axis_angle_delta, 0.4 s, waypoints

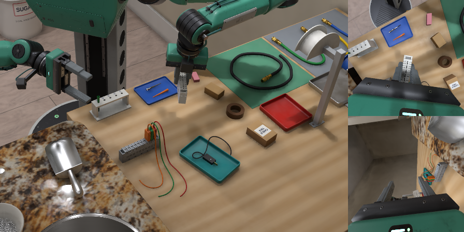R 529 209 1050, 33 94 -7, 2 -8 -100, 68. L 338 424 987, -13 -11 -98, -27 96 -7, 19. Camera 1530 645 1973, -72 -14 -68, -25 97 7

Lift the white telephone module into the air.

right position: 0.0 -0.1 0.0
left position: 5.1 -2.2 1.6; rotation: 0.09 -0.12 -0.99 28.0; gripper: 0.0
